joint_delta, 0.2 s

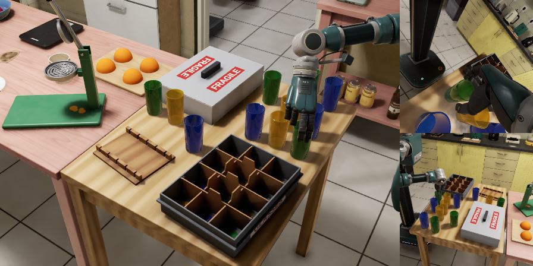R joints 64 77 -73 119 117 -74 -76, 351 -209 96, 0 0 -100, -34 94 0, 66, tips 15 6 124, 24 87 126, 6 87 125, -10 40 66, -21 39 60. Torso joints 638. Camera 130 726 832, 39 -67 -63, -87 -50 0

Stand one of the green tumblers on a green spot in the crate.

R500500500500500500500494t500506500i500496500m500495500r500500500l500500500
